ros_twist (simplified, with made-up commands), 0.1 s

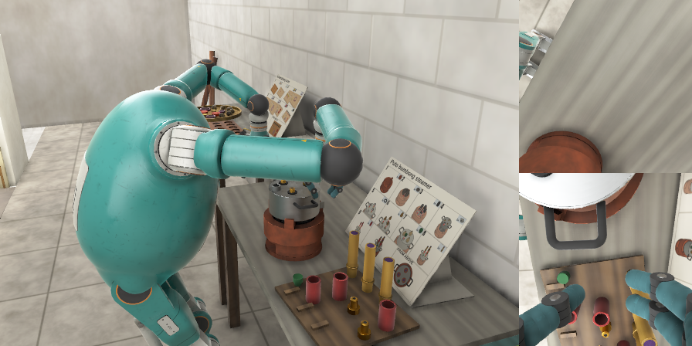R 429 -145 252, 0 2 -100, 100 -1 0, 33, tips 0 -26 145, 12 25 146, -12 25 146. L 363 245 191, 0 2 -100, 87 50 1, 126, tips 0 95 132, 12 -93 134, -12 -93 134. Base. Camera -86 -1190 769, 28 89 -37, 95 -31 -2

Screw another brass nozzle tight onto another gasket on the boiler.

right_twist: {linear: {x: -0.023, y: -0.208, z: -0.112}, angular: {x: -0.02, y: 0.04, z: 0.87}}
right_gripper: {position: 0.033}
right_thumb: {thumb_x: 0.000, thumb_y: 0.000, thumb_z: 0.000}
right_index: {index_x: 0.000, index_y: 0.000, index_z: 0.000}
right_middle: {middle_x: 0.000, middle_y: 0.000, middle_z: 0.000}
left_twist: {linear: {x: 0.000, y: 0.000, z: 0.000}, angular: {x: 0.00, y: 0.00, z: 0.00}}
left_gripper: {position: 0.126}
left_thumb: {thumb_x: 0.000, thumb_y: 0.000, thumb_z: 0.000}
left_index: {index_x: 0.000, index_y: 0.000, index_z: 0.000}
left_middle: {middle_x: 0.000, middle_y: 0.000, middle_z: 0.000}
cmd_vel: {linear: {x: 0.000, y: 0.000}, angular: {z: 0.00}}
